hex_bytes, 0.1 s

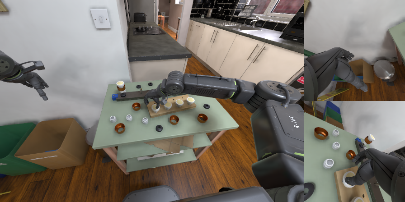R 1 400 375, -1 100 2, -85 -2 53, 48, tips 12 9 104, 20 69 105, 5 69 105, -8 34 56, -18 33 50. L -447 270 329, 0 100 0, 61 0 -80, 81, tips 13 10 103, 18 -89 104, 3 -90 105, -11 -90 102, -24 -88 86. Base. Head -9 44. Camera 492, 0 70 71, 100 0 0

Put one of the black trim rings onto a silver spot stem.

8A97388487FD80A78668C800800800800800800800800800800800800800800800800800800800800800000800800800800800800800800800800800800800800800800800800800800
